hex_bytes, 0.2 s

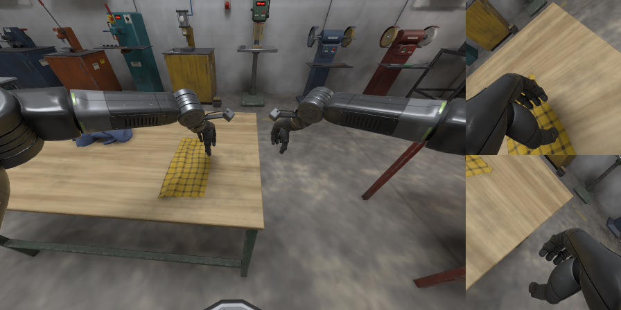R 173 375 469, -2 100 -8, -21 7 98, 47, tips 15 16 124, 21 78 126, 4 78 125, -13 78 122, -27 80 110. L -86 374 458, 3 100 -7, -7 -7 -99, 48, tips 15 -16 125, 21 -78 126, 4 -78 125, -13 -78 122, -28 -80 109. Base. Camera 1271, 0 67 74, 100 1 0

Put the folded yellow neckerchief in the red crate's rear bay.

8208027F88017F18018348008008008008008008008008008008008008008008007E180680080380E8018148008008008008008008008008008008008008008008007C6A8D807
